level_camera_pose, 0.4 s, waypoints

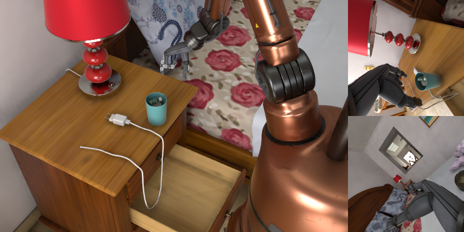R 730 644 1098, -67 -16 73, 73 4 68, 81, tips 13 -10 103, 18 89 104, 3 90 105, -11 90 102. L -7 828 993, -12 92 -38, 95 0 -30, 41, tips 12 -3 104, 12 -75 105, 5 -37 62, -8 -34 55. Camera 1350, 0 72 70, 100 1 0
R682661524433484573573504568081t500500500i500500500m500500500r500500500 L498707498488592462595500470041t500500500i500500500m500500500r500500500

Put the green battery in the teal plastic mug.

done
